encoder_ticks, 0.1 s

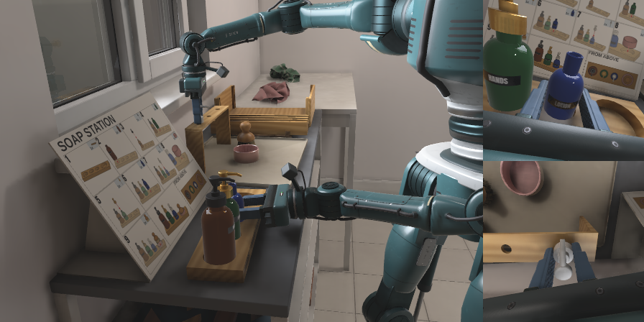R joints 90 74 -102 72 -87 79 -159, 450 -553 999, 0 -1 -100, 39 92 -1, 27. L joints 18 -3 -62 72 106 29 93, 485 -161 892, 86 -50 -12, -50 -86 1, 46. Torso joints 491. Base. Camera 749 650 1315, -31 -88 -35, -94 35 -5
3075,2884,891,2866,1060,2950,238,27,2249,2015,1338,2862,3253,2380,3105,46,491,0,0,2048

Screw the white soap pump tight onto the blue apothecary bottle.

3112,2891,913,2874,1050,3008,241,0,2249,2015,1338,2861,3251,2379,3108,37,491,0,0,2048
